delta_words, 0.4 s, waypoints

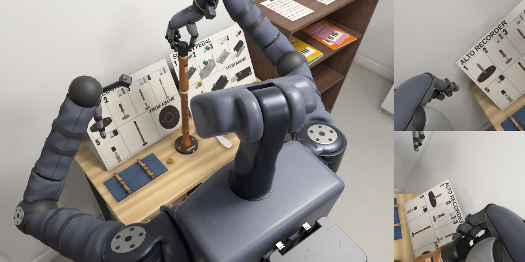R -45 586 883, -1 100 2, -100 -1 9, 26, tips 15 26 124, 21 66 125, 3 67 126, -12 61 121, -27 63 109. L -292 677 648, 0 100 0, 55 0 -83, 96, tips 15 12 123, 21 -106 124, 4 -106 125, -13 -107 122, -28 -104 102. Camera 1813, 0 74 67, 100 0 0

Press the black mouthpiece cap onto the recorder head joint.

R down 3 close 15t501520494i500488496m500491497l500501500 L right 0
